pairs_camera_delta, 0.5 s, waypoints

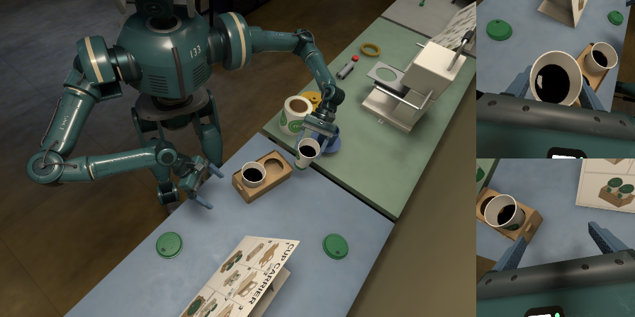R -78 105 933, 64 57 52, -27 79 -55, 110. L 246 -26 1001, -37 91 19, -90 -40 18, 73. Base. Camera 1769, 6 -55 -83

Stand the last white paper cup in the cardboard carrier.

R: position x=+0 y=+0 z=+0 | L: position x=-90 y=-8 z=+2 rotation rx=-0.1 ry=-0.1 rz=+0.2 grip=-4 | base forward=+0 left=+0 turn_left=+0.0
